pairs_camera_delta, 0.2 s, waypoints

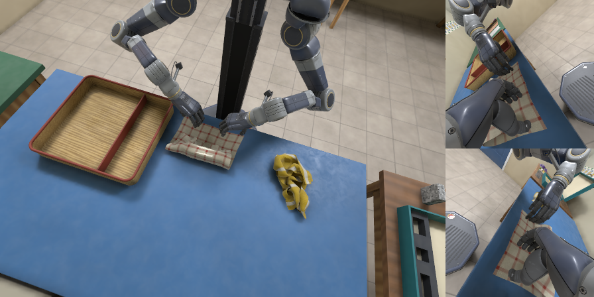R -133 -134 914, -10 47 88, 93 36 -9, 54, tips 15 12 124, 21 81 125, 4 81 125, -13 82 122, -28 84 110. L 46 -75 903, -10 47 88, 96 28 -4, 54, tips 15 -12 125, 21 -82 126, 4 -81 125, -12 -82 122, -28 -84 109. Base. Camera 817, 9 -44 -89

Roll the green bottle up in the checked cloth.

R: position x=+1 y=-2 z=+3 rotation rx=+1.7 ry=+0.6 rz=-0.1 grip=-1 thumb thumb_x=+0 thumb_y=+0 thumb_z=+0 index index_x=+0 index_y=-1 index_z=+1 middle middle_x=+0 middle_y=+0 middle_z=+0 ring ring_x=+0 ring_y=+0 ring_z=+0 little little_x=+0 little_y=+0 little_z=+0 | L: position x=+0 y=-2 z=+3 rotation rx=+1.8 ry=+0.5 rz=-0.1 grip=-1 thumb thumb_x=+0 thumb_y=+0 thumb_z=+0 index index_x=+0 index_y=+0 index_z=+0 middle middle_x=+0 middle_y=+0 middle_z=+0 ring ring_x=+0 ring_y=+0 ring_z=+0 little little_x=+0 little_y=+0 little_z=+0 | base forward=+0 left=+0 turn_left=+0.0
